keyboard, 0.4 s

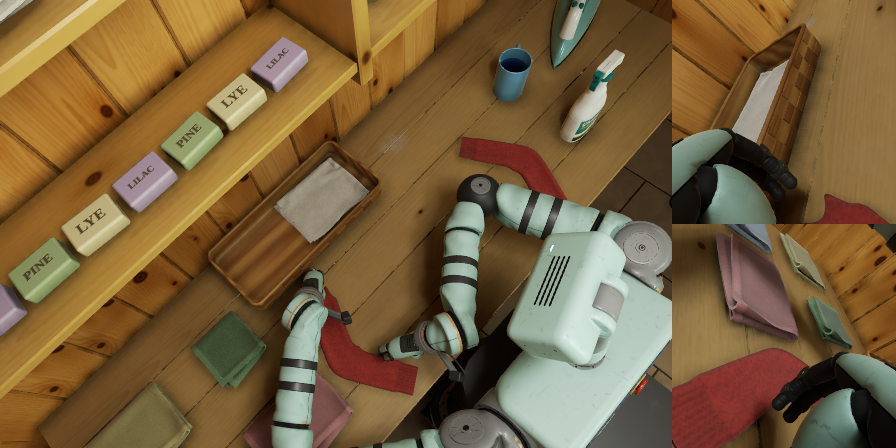R 7 1154 185, -1 100 1, -100 -1 -3, 36, tips 13 15 104, 18 64 105, 3 63 105. L -174 1152 332, -1 100 2, 9 2 -100, 31, tips 13 -17 104, 18 -61 105, 3 -61 105. Base. Camera 2059, -11 91 39, 99 12 0

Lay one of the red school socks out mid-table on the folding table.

R> d9 f14 s42 q4 l1 L> d2 f15 s18 k1 e3
